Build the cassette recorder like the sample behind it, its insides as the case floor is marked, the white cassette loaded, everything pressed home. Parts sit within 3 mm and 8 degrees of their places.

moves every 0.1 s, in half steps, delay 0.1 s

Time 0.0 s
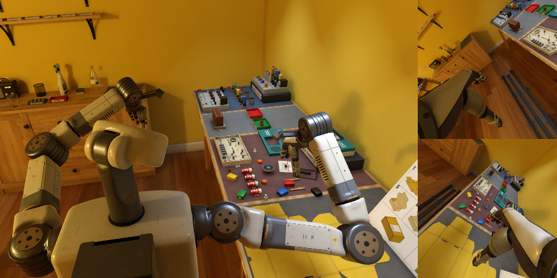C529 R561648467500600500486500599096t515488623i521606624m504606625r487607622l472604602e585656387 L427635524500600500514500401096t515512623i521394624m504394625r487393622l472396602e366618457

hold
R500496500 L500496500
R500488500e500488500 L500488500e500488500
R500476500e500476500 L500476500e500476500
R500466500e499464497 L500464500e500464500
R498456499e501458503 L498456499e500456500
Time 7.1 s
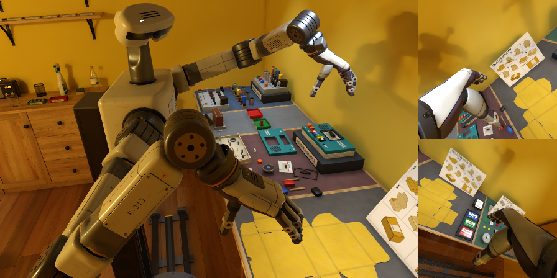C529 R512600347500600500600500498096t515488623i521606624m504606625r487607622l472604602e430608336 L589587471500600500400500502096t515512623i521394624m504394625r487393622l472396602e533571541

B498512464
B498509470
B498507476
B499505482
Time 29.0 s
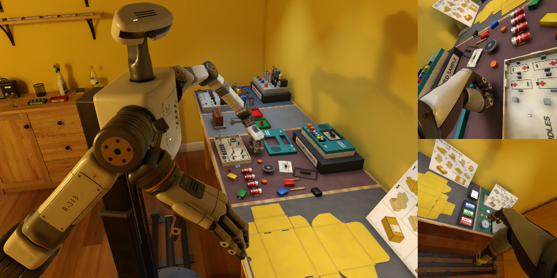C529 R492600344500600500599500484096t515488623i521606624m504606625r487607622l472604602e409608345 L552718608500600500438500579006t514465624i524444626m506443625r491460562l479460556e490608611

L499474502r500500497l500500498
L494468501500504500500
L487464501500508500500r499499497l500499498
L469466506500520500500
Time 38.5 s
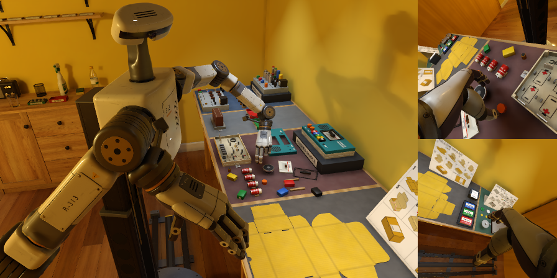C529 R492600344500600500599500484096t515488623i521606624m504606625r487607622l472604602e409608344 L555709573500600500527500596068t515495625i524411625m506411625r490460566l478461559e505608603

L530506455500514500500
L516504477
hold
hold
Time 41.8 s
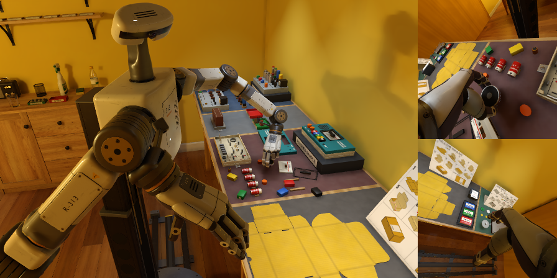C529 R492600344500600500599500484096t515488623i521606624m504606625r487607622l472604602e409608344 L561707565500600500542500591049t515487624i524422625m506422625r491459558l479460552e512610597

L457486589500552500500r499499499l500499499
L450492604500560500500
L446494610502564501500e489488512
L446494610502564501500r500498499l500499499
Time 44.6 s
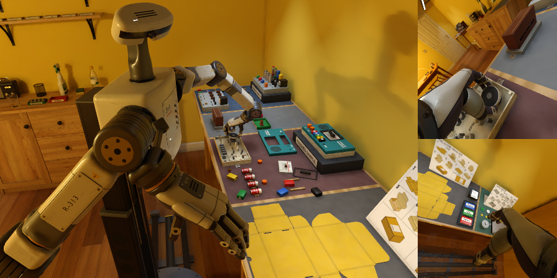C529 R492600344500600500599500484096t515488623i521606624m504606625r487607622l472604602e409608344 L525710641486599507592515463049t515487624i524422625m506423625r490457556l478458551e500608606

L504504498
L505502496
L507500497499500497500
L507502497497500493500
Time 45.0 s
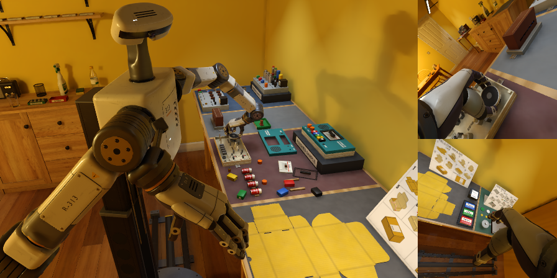C529 R492600344500600500599500484096t515488623i521606624m504606625r487607622l472604602e409608344 L525710640484598508591518463049t515487624i524422625m506422625r490457556l478458551e503610604

L503502499494500487500
L500504500492502483500
L497506501493502481500
L497506501494500484500
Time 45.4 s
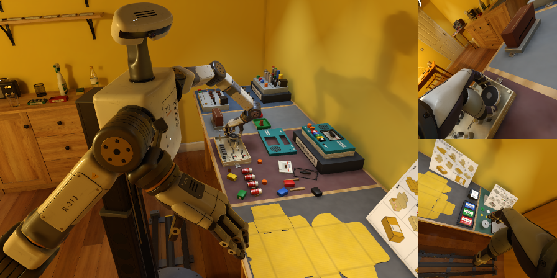C529 R492600344500600500599500484096t515488623i521606624m504606625r487607622l472604602e409608344 L525711641492600505592509462049t515486624i524422625m506422625r490457556l478458551e499608606

L497506501494500487500
L499508502494500491500
L500508500
L500508500499500497500
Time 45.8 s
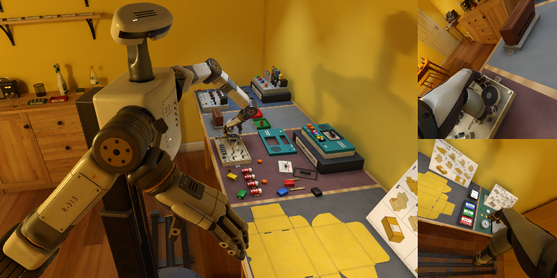C529 R492600343500600500599500484096t515488623i521606624m504606625r487607622l472604602e409608345 L524711641500600501593501462049t515486624i524422625m506422625r490457556l478458551e495605609

L500508500
hold
hold
L500508500t502470494i498517497m500515497
L500512500
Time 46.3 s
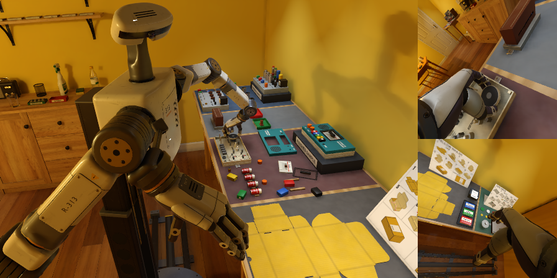C529 R492600343500600500599500484096t515488623i521606624m504606625r487607622l472604602e409608345 L524711641501600502593500463049t515486624i524422625m506422625r490457556l478458551e494605610

L500516500i498518497
L500520500t502469493
L500520500
L502518501
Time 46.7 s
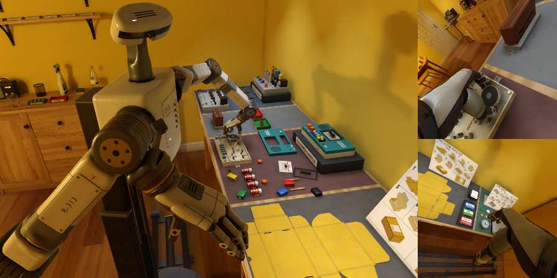C529 R492600343500600500599500484096t515488623i521606624m504606625r487607622l472604602e409608345 L524712641501600502593500463049t515487624i524422625m506423625r490457556l478458551e495606609

hold
L500516500
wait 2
L502508501t501484498i499509499m500508499
L500502500t501500500i500500501m500501500
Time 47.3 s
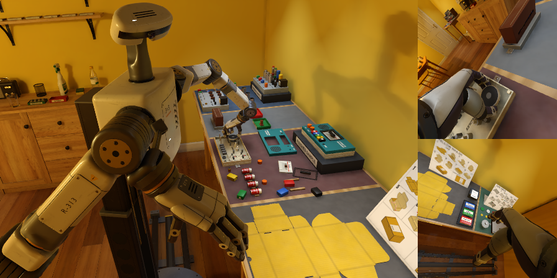C529 R492600343500600500599500484096t515488623i521606624m504606625r487607622l472604602e409608345 L524713641501600502593500463049t515487624i524422625m506423625r490457556l478458551e495606609

L500502500t500502500i500498500m500498500
Lt500504500i500496500m500496500
L500498500t500505500i500494499m500494500r500501502l500501501
L500492500t500503500r500503504l501502505
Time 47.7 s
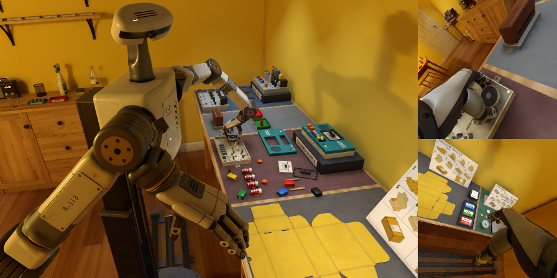C529 R492600344500600500599500484096t515488623i521606624m504606625r487607622l472604602e409608344 L524713641501600502593500462055t515490624i524420626m506420625r490457556l478458551e494606609

L500484500t500501500i500498500r500501505l500501504
L500478500t500499500m501499500r500501503l501502504
L499472497t500498500r500500502l500501504
L498470489500502500500t500493500i500506500m500506500r500501505l501501505
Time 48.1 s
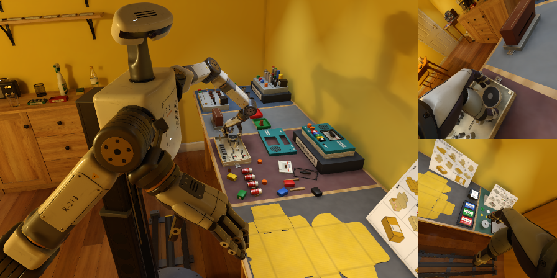C529 R492600344500600500599500484096t515488623i521606624m504606625r487607622l472604602e409608344 L524710641501600502593500462062t515492624i524415625m506415625r490459561l478460555e493604610

L496474471500506500500t500487500i500512500m500512500
L494482448499512502500t500488500i500512500m500512500
L491492420499516502500t500489500i500511500m500511500
L487500400500520500500t500496500i500506500m500505500r500500501
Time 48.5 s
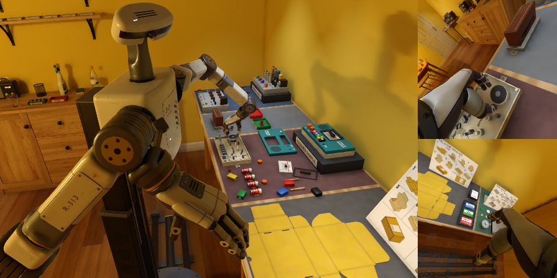C529 R492600344500600500599500484096t515488623i521606624m504606625r487607622l472604602e409608344 L523705635500600501591500459040t515481624i524426626m506426625r490460565l479461560e488601613

L486504387498522499500t500498500i500504500m500504500
L484506384497524501500i500501500m500501500
L483508378499524502500t500493499i499504499m500504499r500500499l500500499
L484510376499524502500t500497500i499500500m500501500r499500500e532508488
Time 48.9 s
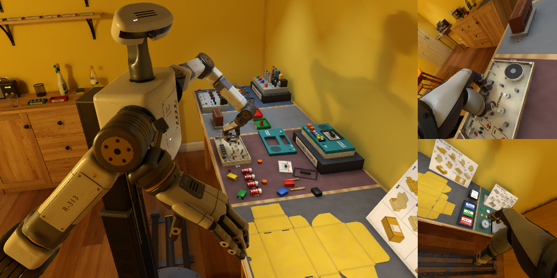C529 R492600344500600500599500484096t515488623i521606624m504606625r487607622l472604602e409608344 L520705614501600501584500445029t515476624i524432626m506432625r490460566l479461560e486600614

L484510376499526502500t501492498i499504499m500504499r500500499e543508483
L486508377497526501500t500501500i500499500m500499500r500500501e554518473
L486510385497524501500e556522470
L486510392500522500500
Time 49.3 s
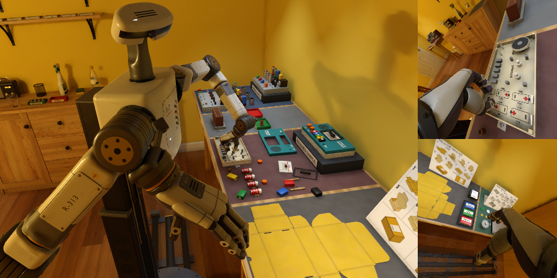C529 R492600344500600500599500484096t515488623i521606624m504606625r487607622l472604602e409608345 L517707589500600501573500431020t516470623i523435625m506435625r490460566l479461559e494602610

L488510410500518500500
L491512431499514502500
L493514460
L497514479497504501500
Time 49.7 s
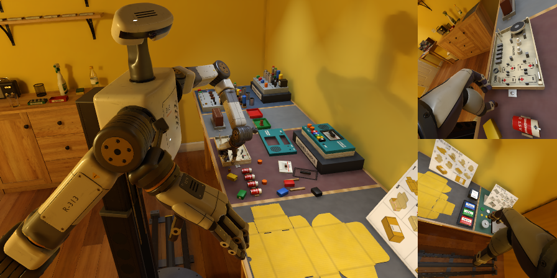C529 R492600344500600500599500484096t515488623i521606624m504606625r487607622l472604602e409608344 L515709570500600501563500422025t515473624i523433625m506433625r490460566l479461559e505608603

L499514494
L499512497
L500508500500500500500
hold
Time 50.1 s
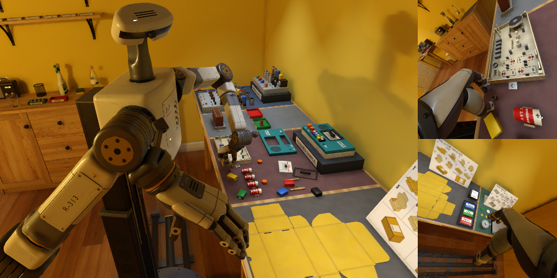C529 R492600344500600500599500484096t515488623i521606624m504606625r487607622l472604602e409608344 L514711568500600500561500421025t515473624i523433625m506433625r490460566l479461559e507610601

hold
hold
L500504500
L500506500
L500512500
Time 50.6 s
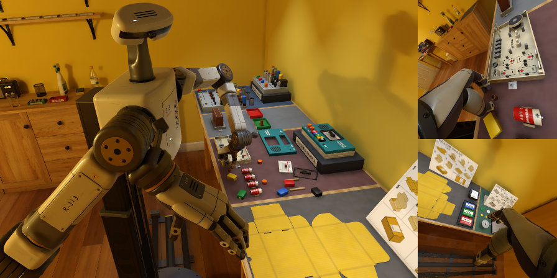C529 R492600344500600500599500484096t515488623i521606624m504606625r487607622l472604602e409608344 L514712567500600500561500421025t515473624i523433625m506433625r490460566l479461559e507610601

L500516500
L500520500
L500520500
L502514501
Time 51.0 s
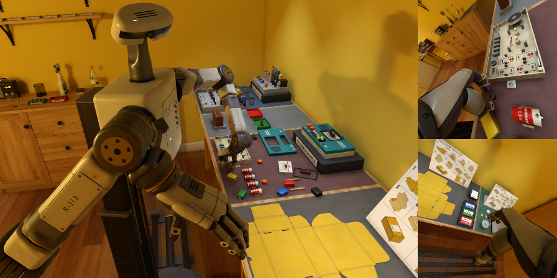C529 R492600344500600500599500484096t515488623i521606624m504606625r487607622l472604602e409608344 L514715567500600500561500421025t515473624i523433625m506433625r490460566l479461559e508612600

L500508500t500496500i500504500m500504500
L500504500
Li500504500m500504500
Lt500497500i500504500m500504500
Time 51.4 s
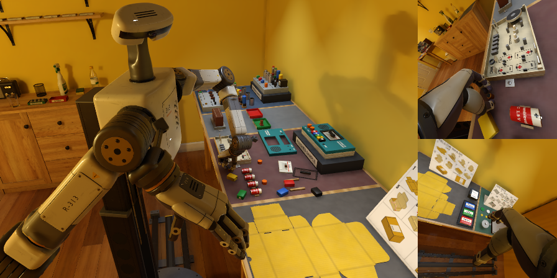C529 R492600344500600500599500484096t515488623i521606624m504606625r487607622l472604602e409608344 L514717567500600500561500421019t515470624i523436625m506436625r490460566l479461559e509613599

Li500504500m500504500
Lt500497500i500504500m500504500
Lt500497500i500504500m500504500
Lt500497500i500504500m500504500
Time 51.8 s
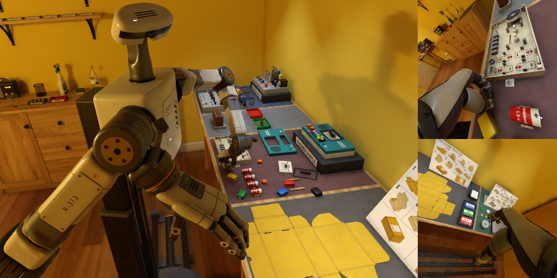C529 R492600344500600500599500484096t515488623i521606624m504606625r487607622l472604602e409608344 L514717568500600500561500421012t515467624i523441625m506441625r490460566l479461559e509613599

Lt500501500i500504500m500505500
Li500501500m500501500
Lt500493498i500502499m500502498r500500499
Lt501486496i499504498m500503498r500500497l500499498
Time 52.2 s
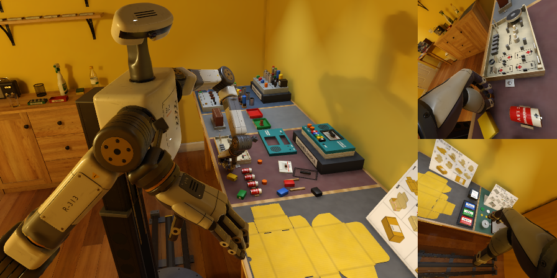C529 R492600344500600500599500484096t515488623i521606624m504606625r487607622l472604602e409608344 L514717568500600500561500421009t515468624i523445625m506444626r490460566l479461559e509613599

Lt501483495i499506497m499506497l501500497
L500496500t501486495r500500497l501499497
L500492500t501487496i498507498m499508497r500500497l501499498
L500482500i498507498r500500497l501500498
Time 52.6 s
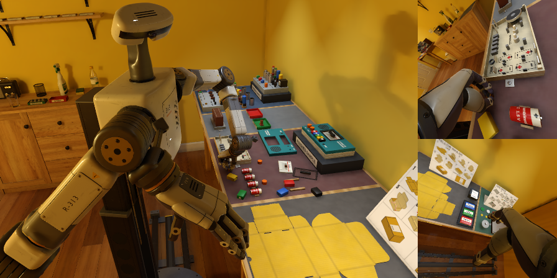C529 R492600344500600500599500484096t515488623i521606624m504606625r487607622l472604602e409608344 L514717568500600500561500421005t516464624i524445625m506443625r490460564l479461557e509613599

L500474500m500508496r500500497l500500498
L498466506500502500500
L497464515500508500500r500499497l500500498
L493464536500520500500
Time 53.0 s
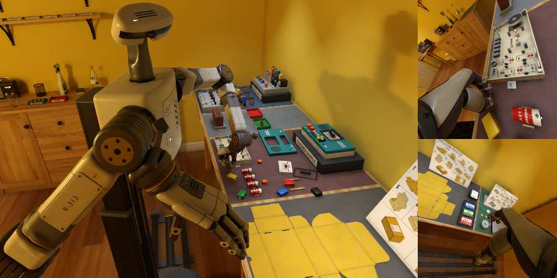C529 R492600344500600500599500484096t515488623i521606624m504606625r487607622l472604602e409608344 L514712568500600500561500421005t516464624i523445625m505444625r490460560l479460554e507610601

L488468557500532500500t500487495m500506497r500499498l500499498
L483476583500544500500
L482482596501552498500r500499499
L481492590501550498500
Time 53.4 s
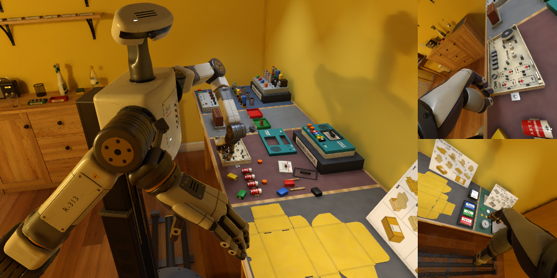C529 R492600344500600500599500484096t515488623i521606624m504606625r487607622l472604602e409608344 L512706578500600499544500410005t516464624i523445625m505444625r490459557l478459552e496604609

L483500575503542499500
L489512548502526501500t499487496r499499499l500499499
L497520527500514500500
L501524510500506500500
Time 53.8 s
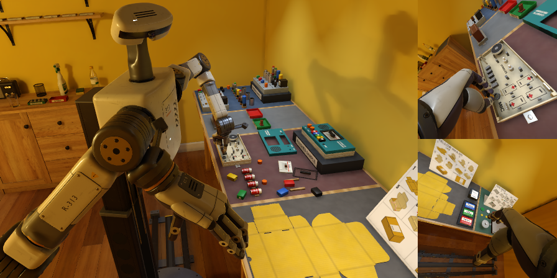C529 R492600344500600500599500484096t515488623i521606624m504606625r487607622l472604602e409608344 L509706594500600500516500401005t516464623i523445625m505444625r490458557l478459551e481599615

L501524503
L500518500
L500510500
L500504500
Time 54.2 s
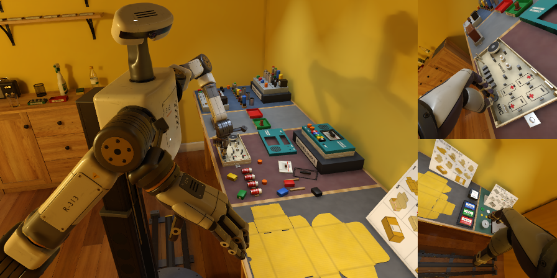C529 R492600344500600500599500484096t515488623i521606624m504606625r487607622l472604602e409608344 L509710595500600500514500401005t515464624i523445625m505444625r490458556l478458551e483601614

hold
hold
L501502498507500500500e508512496
L501502496516500501500e528522487
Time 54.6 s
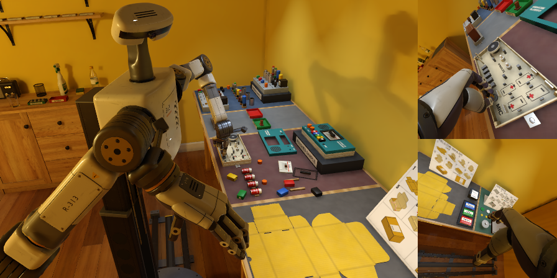C529 R492600344500600500599500484096t515488623i521606624m504606625r487607622l472604602e409608344 L509711595500600500514500401005t515464624i523445625m505444625r490458556l478458551e484601614

L500506493528500502500
L506506492535500502500
L503508492529500503500
L502508494521500502500
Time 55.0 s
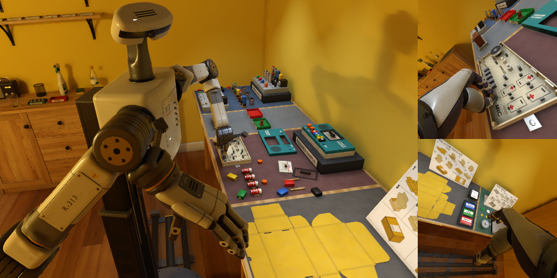C529 R492600344500600500599500484096t515488623i521606624m504606625r487607622l472604602e409608345 L509712595499599513514513402005t515464624i523445625m505444625r490458556l478458551e492607610

L499506497
L501504496
L502502494
L500502493496500499500
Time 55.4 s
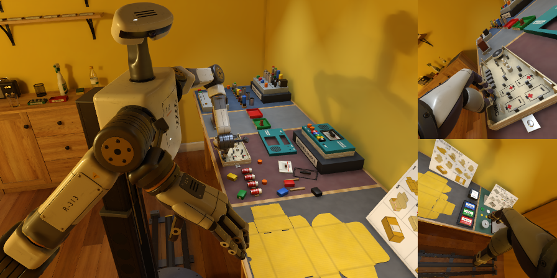C529 R492600344500600500599500484096t515488623i521606624m504606625r487607622l472604602e409608345 L509713594498597526514526404005t515464624i523445625m505444625r490458556l478458551e498611606

L501502498487500498500
L501502503478500497500
L500504507476500496500
L498504506476502496500
